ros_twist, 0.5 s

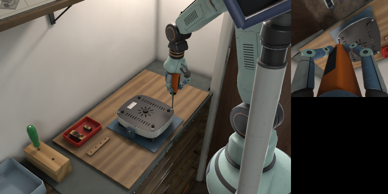R 342 -123 223, 1 0 -100, 87 49 1, 37, tips 0 -26 145, 23 7 145, -21 20 145. Base. Camera -93 712 892, 45 -65 -61, -82 -57 0

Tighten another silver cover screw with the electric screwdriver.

twist: {linear: {x: 0.000, y: 0.000, z: -0.003}, angular: {x: 0.00, y: 0.00, z: 0.00}}
gripper: {position: 0.022}
thumb: {thumb_x: 0.000, thumb_y: 0.000, thumb_z: 0.000}
index: {index_x: 0.000, index_y: 0.000, index_z: 0.000}
middle: {middle_x: 0.000, middle_y: 0.000, middle_z: 0.000}
cmd_vel: {linear: {x: 0.000, y: 0.000}, angular: {z: 0.000}}
